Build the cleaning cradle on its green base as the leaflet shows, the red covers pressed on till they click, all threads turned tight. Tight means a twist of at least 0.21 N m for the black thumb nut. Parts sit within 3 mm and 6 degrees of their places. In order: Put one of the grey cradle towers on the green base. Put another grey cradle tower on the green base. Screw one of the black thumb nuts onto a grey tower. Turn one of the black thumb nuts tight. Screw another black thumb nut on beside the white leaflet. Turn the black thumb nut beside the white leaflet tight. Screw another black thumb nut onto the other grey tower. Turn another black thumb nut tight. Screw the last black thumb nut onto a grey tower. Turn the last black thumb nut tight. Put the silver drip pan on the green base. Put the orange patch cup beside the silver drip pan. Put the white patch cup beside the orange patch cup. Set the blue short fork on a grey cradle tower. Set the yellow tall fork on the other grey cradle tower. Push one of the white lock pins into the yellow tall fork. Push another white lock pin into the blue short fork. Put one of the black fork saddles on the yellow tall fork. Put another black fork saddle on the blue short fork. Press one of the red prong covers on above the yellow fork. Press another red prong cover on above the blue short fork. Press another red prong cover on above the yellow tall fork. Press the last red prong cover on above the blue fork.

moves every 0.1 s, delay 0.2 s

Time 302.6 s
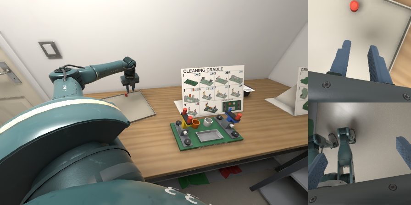C538 R605539219500600500564500423110e583496148 L451596417485596525586500551029e417541341 E549537

L482518518502493501500e511501508
L493511509
L499504503
L501501500501500500500
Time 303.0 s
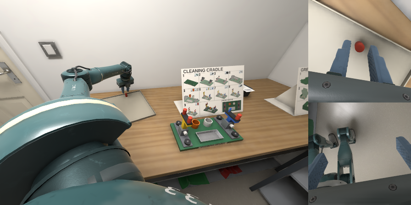C538 R605540219500600500564500423110e583496148 L439605427479594525578501563029e422543344 E549537

hold
hold
L500506500
L500513500
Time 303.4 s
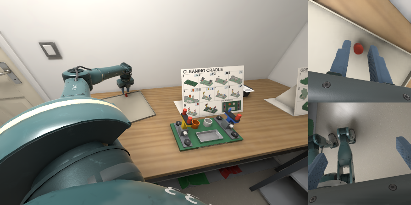C538 R605540219499600500564500423110e583496148 L440606428479594526577500563029e423543345 E549537

L501518500
L501519500
L501514500
L500507500501501500471
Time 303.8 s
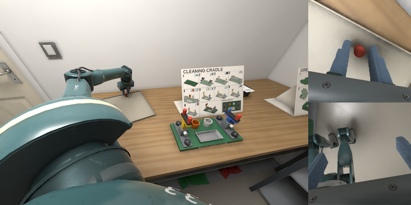C538 R605540219500600500564500423110e583496148 L440611428479594526577500563029e424544345 E549537

hold
L500500499500500500500
hold
hold
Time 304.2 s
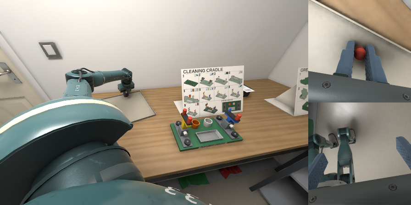C538 R605540219500600500564500423110e583496148 L440614428479594527578499563016e424545345 E549537

L500500500
L500498500
L500486500500501500500
L503471499500503500500
L515458494500507500500
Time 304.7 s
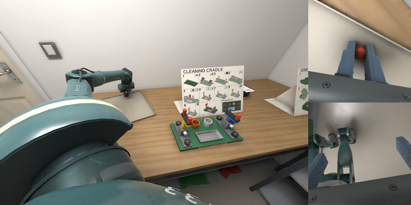C538 R605540219500600500564500423110e583496148 L440614428479594527578500563016e424545345 E549537

L528454487500511500500
L542459481500514500500
L550467476499515500500
L556475474499517501500
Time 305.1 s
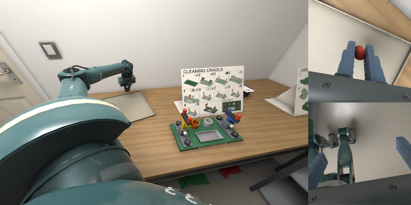C538 R605540219500600500564500423110e583496148 L446598425482594529584499555016e420542343 E549537

L559480473500518500500
L560485472500518500500
Re499500500 L560486471499519500500e516496509
L561487471499520500500e520495510
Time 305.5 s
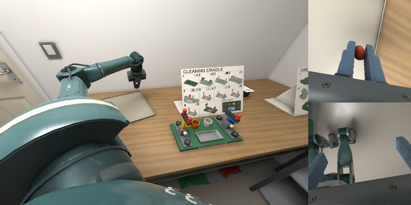C538 R605540219500600500564500423110e583496148 L469586414488594533594500533016e421541344 E549537

L560486472499521500500e523494511
L560488471499521500500
L561487471499521499500
L560487471500521499500
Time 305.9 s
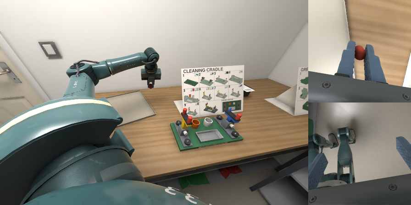C538 R605539219500600500564500423110e583495148 L494580402498594534600501505016e429539348 E549537

L560487471500522500500
L560486470500522500500
L560486471499521500500
L560486470500521500500
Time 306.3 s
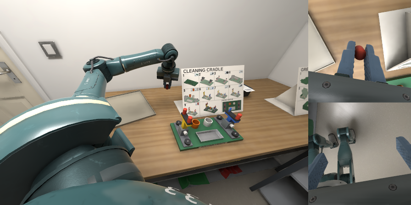C538 R605539219500600500564500423110e583495148 L519574389508594533596501474016e443536353 E549537

L560487470500521499500e545489502
L560487470500520499500
L559487471500519500500
L560488470500519500500
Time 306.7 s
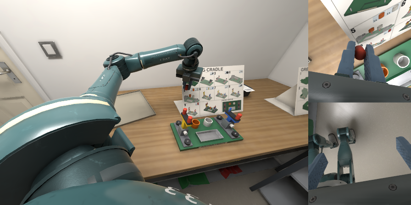C538 R605539219500600500564500423110e583495148 L545568377518594528584501445016e462533355 E549537

L560490470500519499500
L560497469500518499500
L557506471500516500500
L550521475500515500500
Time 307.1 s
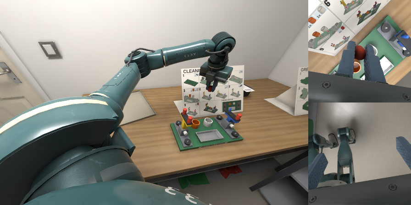C538 R605540219500600500564500423110e583495148 L570563364525594522565501424016e484530352 E549537

L539532480500513499500
L523535489500509499500
L510530495500506499500
L502517499
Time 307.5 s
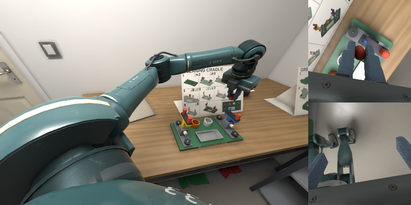C538 R605540219500600500564500423110e583495148 L591570353529594516547501412016e501532345 E549537

L499506500500501500500
hold
L500500500
hold
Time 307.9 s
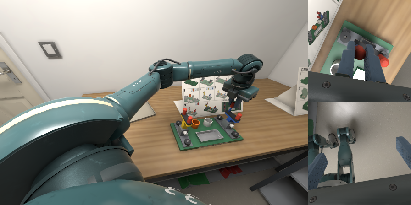C538 R605540219500600500564500423110e583495148 L594578351530594514542500409016e503537344 E549537

L500502501
L501504501500500499500
L501506501
L500506501
L499506500
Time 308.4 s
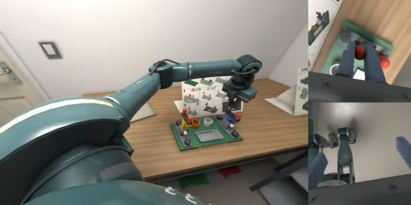C538 R605540219500600500564500423110e583495148 L594579352531594514542500409016e503537344 E549537

L500506500
L500506500
L500506500
L500506500
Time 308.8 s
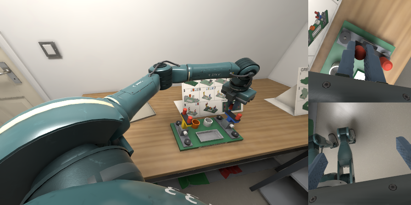C538 R605540219500600500564500423110e583495148 L594582352531594514542500409016e502538345 E549537

L500506500
L500506500
L500506500
L500504500
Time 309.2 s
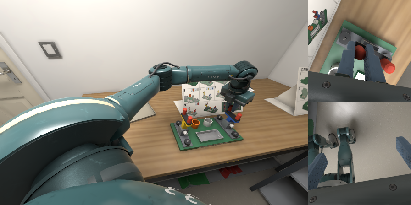C538 R605540219500600500564500423110e583495148 L594585352531594514542500409016e502539345 E549537

hold
hold
L500506500
L500511500
L500515500
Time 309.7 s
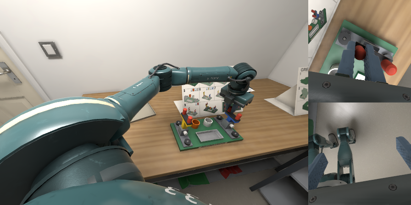C538 R605540219500600500564500423110e583495148 L594586352531594514542500409016e502540345 E549537

L500518500
L500519499
L500518500
hold
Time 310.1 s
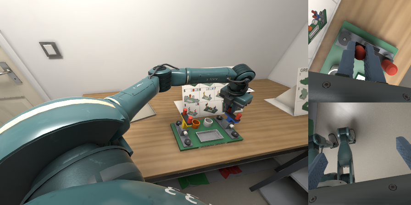C538 R605540219500600500564500423110e583495148 L595586352532593515542500409016e502541345 E549537

hold
L500510500500500501500
L500503500500500501512
L500502500
L501499500
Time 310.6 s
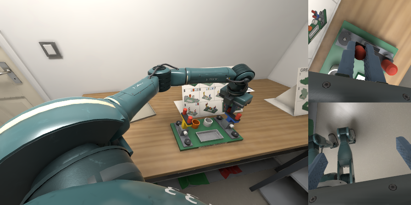C538 R605540219500600500564500423110e583495148 L594586352532593515542500409017e501541345 E549537

hold
L501497500
L500488500
L500475499
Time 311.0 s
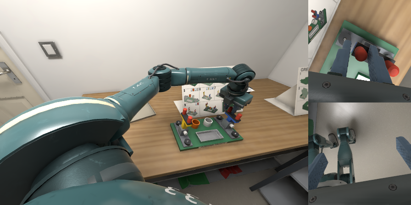C538 R605539219500600500564500423110e583495148 L594587352532594515542500409028e502541345 E549537

L501463492499500501500
L503457482499500503540
L505458469498500505540
L506462459497500506540
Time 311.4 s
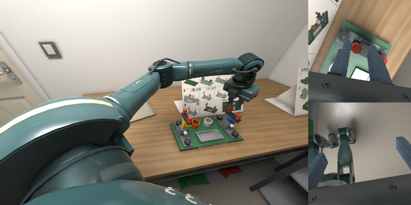C538 R605539219500600500564500423110e583495148 L594575350531594514542500409028e502536344 E549537

L506466454497500507500
L507469451497500507500
L507473452497500506500
L506480458498500505500
